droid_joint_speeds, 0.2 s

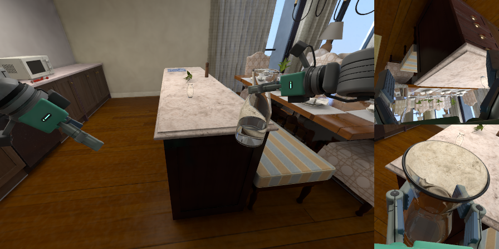R joints 147 54 43 121 53 22 70, 576 -242 279, 81 47 -34, 50 -86 -1, 54. L joints 170 42 19 129 -50 -33 3, 439 243 195, 41 -33 -85, 64 77 1, 116. Torso joints 299. Base. Head 0 30. Camera 133 -17 407, 86 1 -50, 0 -100 -1

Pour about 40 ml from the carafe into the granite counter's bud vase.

[0.03, 0.06, -0.04, 0.02, 0.01, -0.03, -0.04, 0.62, 0.00, -0.06, 0.04, 0.01, 0.01, 0.02, 0.05, 0.00, 0.000, 0.122, 0.222, -0.18, 0.00, 0.00]
